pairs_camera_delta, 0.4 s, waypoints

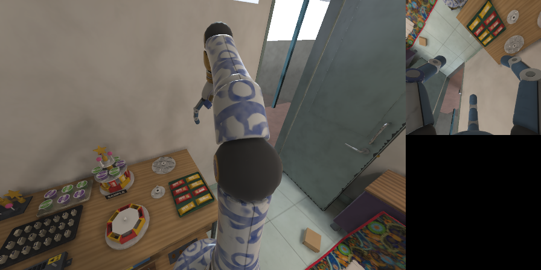R 43 -65 524, 2 71 70, -67 -51 54, 112, tips 0 -64 146, 56 32 147, -56 32 147. Base. Camera 771, 1 -83 -56

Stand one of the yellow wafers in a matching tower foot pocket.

position x=-18 y=+54 z=+49 rotation rx=+0.6 ry=-4.3 rz=-13.2 grip=-28 thumb thumb_x=+0 thumb_y=+13 thumb_z=+0 index index_x=-14 index_y=-7 index_z=+0 middle middle_x=+14 middle_y=-7 middle_z=+0
